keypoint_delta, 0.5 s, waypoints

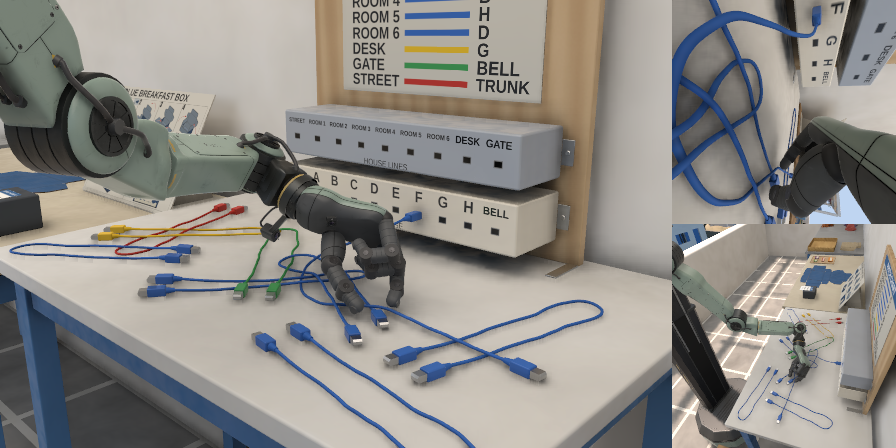R 43 341 851, 19 64 -75, 98 -7 18, 15, tips 19 32 148, 20 80 150, 8 53 89, -13 48 79. Base. Camera 366, 0 27 96, 100 2 0

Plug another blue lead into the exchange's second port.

R501509500502500501494501499t500499500i500500500m500500500r500500500 B500500500
